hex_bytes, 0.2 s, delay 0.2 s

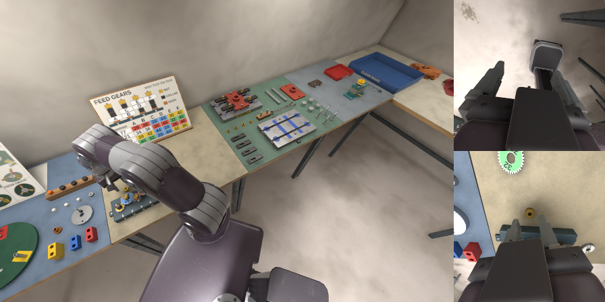R -488 768 354, 0 100 0, 71 0 71, 38. L -480 590 -218, 0 100 0, 30 0 95, 94. Base. Head -72 54. Camera 827, 0 81 58, 100 0 0

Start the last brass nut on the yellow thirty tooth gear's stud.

7FC8008037F87FB7ED991800800800800800800000800800800800800
